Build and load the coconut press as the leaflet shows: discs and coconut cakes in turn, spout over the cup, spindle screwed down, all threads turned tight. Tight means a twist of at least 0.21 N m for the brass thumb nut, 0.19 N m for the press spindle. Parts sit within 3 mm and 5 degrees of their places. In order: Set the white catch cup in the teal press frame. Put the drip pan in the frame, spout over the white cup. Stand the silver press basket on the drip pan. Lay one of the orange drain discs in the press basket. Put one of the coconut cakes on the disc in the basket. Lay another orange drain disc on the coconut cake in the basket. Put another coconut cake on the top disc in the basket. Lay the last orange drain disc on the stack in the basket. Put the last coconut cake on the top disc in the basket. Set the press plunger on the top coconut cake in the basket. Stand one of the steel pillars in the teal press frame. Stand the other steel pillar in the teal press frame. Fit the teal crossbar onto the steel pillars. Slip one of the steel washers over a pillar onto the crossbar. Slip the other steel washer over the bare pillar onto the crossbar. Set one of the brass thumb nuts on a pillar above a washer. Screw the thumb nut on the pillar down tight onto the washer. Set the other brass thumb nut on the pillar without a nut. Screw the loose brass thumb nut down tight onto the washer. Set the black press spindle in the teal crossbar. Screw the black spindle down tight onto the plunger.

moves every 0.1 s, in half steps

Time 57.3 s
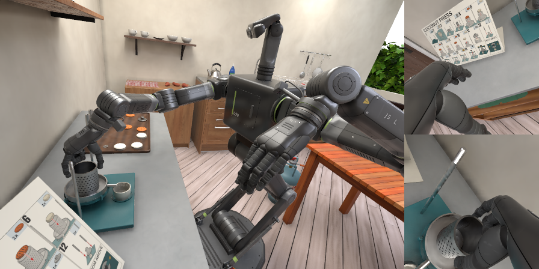C525 R421600375499600501424500435052t515501624i515590626m506544564r490542557l478541552e467564464 L541561337500600500587500549096t515512623i521394624m504394625r487393622l472396602e633545337

Rt500497500m500498507l501498506
Ri500501500m500500506
R500492504m500501504r500500502l500499503
R500482504m500501503r500500502l500500502
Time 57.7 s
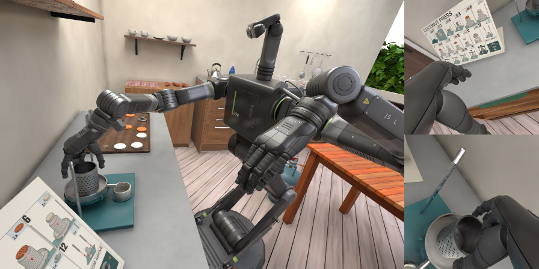C525 R421600375499600501424500435057t515498624i515596625m506543572r490540563l479539557e467564464 L541561337500600500587500549096t515512623i521394624m504394625r487393622l472396602e633545337

R500472502r500500502
R502466502m500500501r500500502l501500502
R502470502r500500502
R500478504l500500501
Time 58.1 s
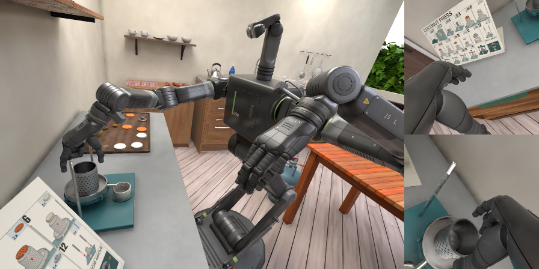C525 R421594375499600501424500435057t515498624i515596625m506544574r490540565l479539559e467561463 L541561337500600500587500549096t515512623i521394624m504394625r487393622l472396602e633545337

R500488504
hold
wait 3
Rt500498500i500503500
Rt500494499i500506499
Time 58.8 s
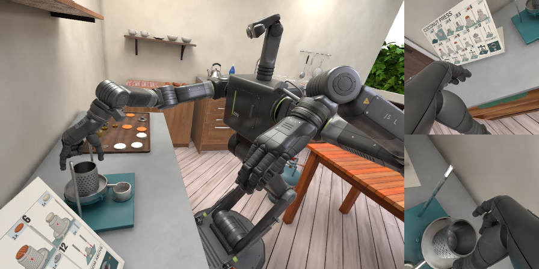C525 R421593375499600501424500435059t515496624i515598625m506544574r490540566l478539560e467561463 L541561337500600500587500549096t515512623i521394624m504394625r487393622l472396602e633545337

Rt500492499i500508499
Rt500492499i500506499
Ri500504499
hold
hold
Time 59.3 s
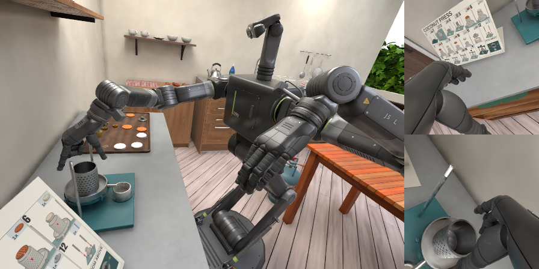C525 R421593375499600501424500435071t515488623i515605624m506544574r490540566l478539560e467561463 L541561337500600500587500549096t515512623i521394624m504394625r487393622l472396602e633545337

hold
R500482504t500510501i500495501
R500462512t500516501i500489501
R497440532t500515499i500488501
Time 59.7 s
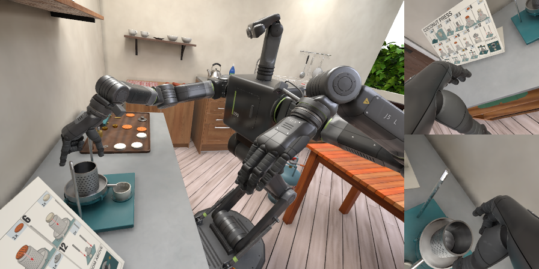C525 R420588376499600501424500435055t515500624i515596626m506544574r490540566l478539560e466559464 L541561337500600500587500549096t515512623i521394624m504394625r487393622l472396602e633545337

R493430558500498500500t500511493i500491499e471476547
R489434582t500511486i500491490e465482571
R488444600t500510485i500488484
R486460608500498498500t500507495i500492493
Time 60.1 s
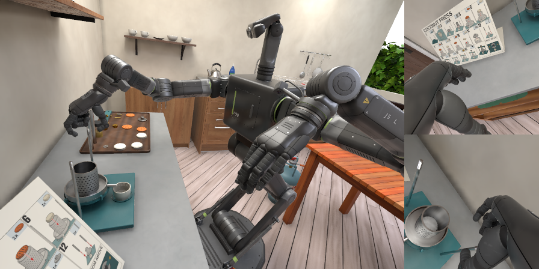C525 R418576394499600501425500434033t516514610i515580613m506544574r490540566l478539560e459556477 L540561337500600500587500549096t515512623i521394624m504394625r487393622l472396602e633545337

R486474612t500509499i501490495m500500498r500500498l501501498
R486484612500498498500t501501497i501499494m500500501r501500500l501500500
R484490616t500503498i501497498m500500499r500500499l500500499
R484498616500498498500t500509497i501493499m500500497r500501498l500500498
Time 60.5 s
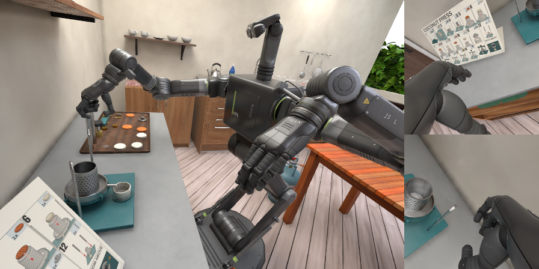C525 R415573417499600500425500434026t516519608i516576611m506544573r490540565l479539559e455560497 L541561337500600500587500549096t515512623i521394624m504394625r487393622l472396602e633545337

R484504616t500499499i500501499m500500501r500500501l500500501e502512602
R486508616500498500500t500502498i500497496m500500499r500500499l500500499e508510602
R486512616500498500500t501496499i500502498m500500502r500500502l500500502e514512602
R484518614t500495500i500504499m500500501e520510596
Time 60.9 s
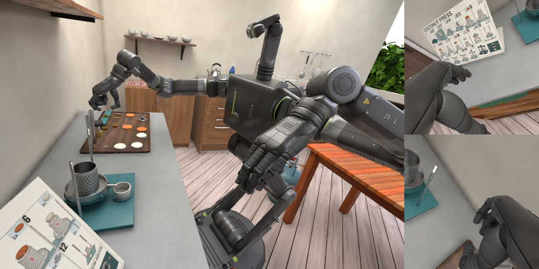C525 R411575441499600500426499432023t516521607i516573608m506543573r490540565l478539559e457562519 L541561337500600500587500549096t515512623i521394624m504394625r487393622l472396602e633545337

R484522612500498498500
R484524612
R486528612500498500500
R486530610500498500500
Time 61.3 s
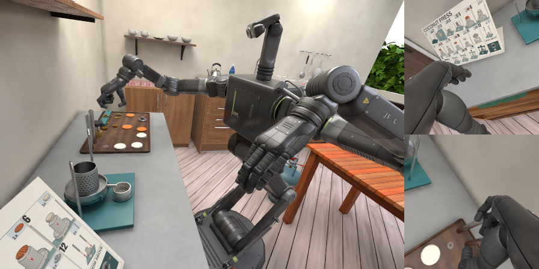C525 R408581464499600500427499432030t516516607i516578608m506543574r490541566l478539560e464564539 L541561337500600500587500549096t515512623i521394624m504394625r487393622l472396602e633545337

R486534608
R484538606500498498500
R484542606
R486544602500498500500
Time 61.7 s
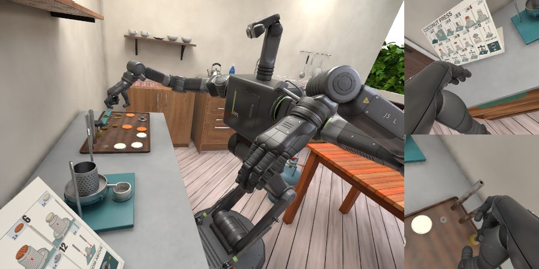C525 R405589487500600500428500431030t516516607i516578608m506543574r490541566l478539560e473563555 L541561337500600500587500549096t515512623i521394624m504394625r487393622l472396602e633545337

R486548602
R486550600500498500500
R486554598
R486560594500498500500
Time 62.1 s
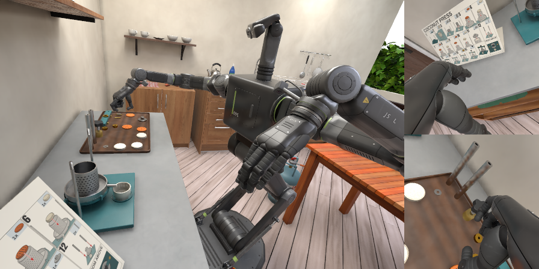C525 R402601508500600499429499430030t516516607i516578608m506543574r490541566l478539560e483559566 L541561337500600500587500549096t515512623i521394624m504394625r487393622l472396602e633545337

R488564590
R488568586
R489572576502498500500
R493570556
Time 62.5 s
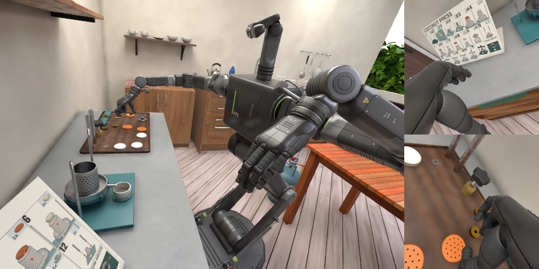C525 R399616525500600500430499429030t516516607i516578608m506543574r490541566l478539560e487557569 L541561337500600500587500549096t515512623i521394624m504394625r487393622l472396602e633545337

R495562534
R498542514500500500500
R500524504
R500508498
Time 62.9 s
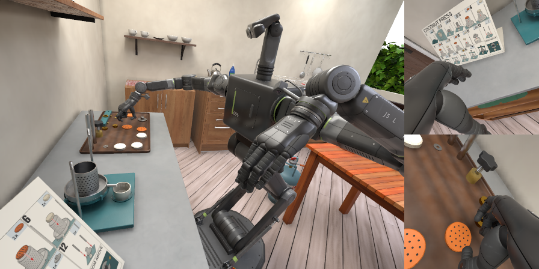C525 R399624528500600499430499429030t516516607i516578608m506543574r490541566l478539560e487560569 L541561337500600500587500549096t515512623i521394624m504394625r487393622l472396602e633545337

hold
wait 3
R500498498
R500498494
hold
